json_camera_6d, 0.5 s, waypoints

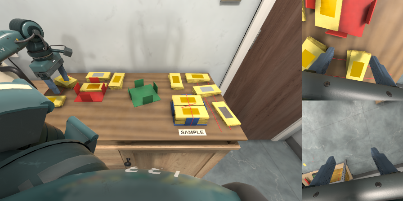R 455 261 81, 1 70 71, 9 -71 70, 76. L -383 -70 539, 0 71 71, 2 71 -71, 76. Base. Head 35 45. Camera 1281, 0 -71 -71
{"right": {"position": [0.455, 0.261, 0.081], "rotation": [-0.996, -0.056, 0.064, 0.085, -0.711, 0.698], "gripper": 0.076}, "left": {"position": [-0.383, -0.070, 0.539], "rotation": [1.000, -0.016, 0.015, 0.022, 0.709, -0.705], "gripper": 0.076}, "base": [0.000, 0.000, 0.000], "head": [0.610, 0.785]}

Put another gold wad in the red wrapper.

{"right": {"position": [0.455, 0.261, 0.080], "rotation": [-0.996, -0.056, 0.065, 0.085, -0.711, 0.698], "gripper": 0.076}, "left": {"position": [-0.428, -0.043, 0.528], "rotation": [0.999, -0.020, 0.027, 0.033, 0.703, -0.710], "gripper": 0.076}, "base": [0.000, 0.000, 0.000], "head": [0.610, 0.785]}
